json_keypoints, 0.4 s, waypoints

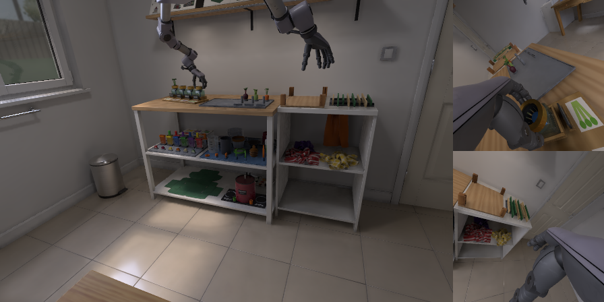R 353 -517 1131, 0 0 -100, 100 0 0, 96, tips 15 -12 123, 26 105 124, 5 106 125, -16 106 122, -40 102 103. L 303 525 971, -1 1 -100, -50 87 1, 66, tips 15 -7 125, 24 -88 126, 5 -87 126, -12 -42 59, -28 -40 54. Base. Camera -550 -1259 1206, 48 80 -37, 85 -53 -6
{"right": {"points": [353.5, -517.0, 1251.0, 295.4, -516.9, 1131.0, 411.4, -516.8, 1130.9], "thumb": [15.0, -12.1, 123.1], "index": [25.9, 105.4, 124.4], "middle": [5.0, 106.3, 125.3], "ring": [-16.1, 106.2, 121.7], "little": [-39.7, 102.0, 103.2]}, "left": {"points": [303.7, 524.0, 1091.5, 281.1, 562.3, 972.0, 324.1, 487.7, 971.0], "thumb": [15.2, -6.6, 124.6], "index": [24.2, -88.0, 125.8], "middle": [5.0, -87.4, 125.6], "ring": [-11.6, -41.7, 59.4], "little": [-27.6, -39.6, 53.8]}, "base": [0.0, 0.0, 0.000]}

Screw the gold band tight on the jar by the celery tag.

{"right": {"points": [353.7, -517.1, 1251.0, 295.7, -517.1, 1131.1, 411.7, -517.0, 1131.0]}, "left": {"points": [302.9, 523.7, 1091.8, 260.5, 535.8, 972.0, 343.9, 511.2, 971.6], "thumb": [14.8, -6.0, 124.5], "index": [23.9, -87.4, 125.4], "middle": [5.0, -87.6, 125.6], "ring": [-11.6, -40.7, 65.6], "little": [-27.5, -38.4, 58.7]}}
